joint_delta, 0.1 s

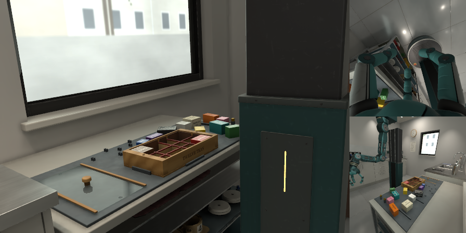R joints -5 4 97 20 -66 148, 456 69 109, 1 0 -100, -83 -56 -1, 58, tips 0 -37 152, 32 18 153, -32 19 153. Torso joints 827. Base. Camera -846 -204 381, 77 59 -22, 60 -80 -6

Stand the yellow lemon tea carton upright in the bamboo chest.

R498499502498500502500t500500500i499500499m500500500 B500500534
